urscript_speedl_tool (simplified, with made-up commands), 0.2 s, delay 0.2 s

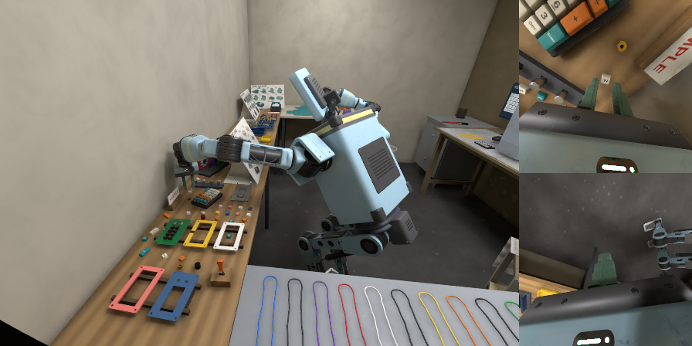R 442 453 1621, 1 100 0, 50 -1 -87, 0. L -363 609 1027, 0 100 -1, -94 0 -33, 26. Base. Camera 645, 0 46 89, 100 1 0

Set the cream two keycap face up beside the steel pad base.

right: speedl(in_tool([0.000, 0.000, 0.000, 0.00, 0.00, 0.00]), a=5)
right: rq_move(255)
left: speedl(in_tool([-0.001, 0.001, 0.027, 0.00, 0.00, 0.00]), a=5)
left: rq_move(195)
set_base([0.000, 0.000, 0.00])
